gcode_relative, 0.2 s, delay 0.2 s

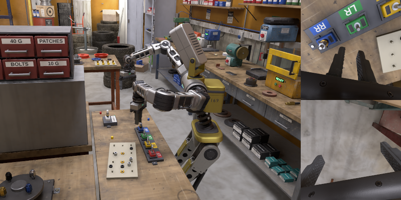R 478 -355 132, 0 0 -100, 75 66 0, 110. L 369 172 106, 0 -1 -100, 42 91 -1, 24. Base. Camera 307 1503 757, 0 -93 -36, -100 -1 4

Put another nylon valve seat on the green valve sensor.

T2 G91 G1 X7.0 Y39.1 Z-10.3 A0.2 B-0.2 C8.0 S23.7
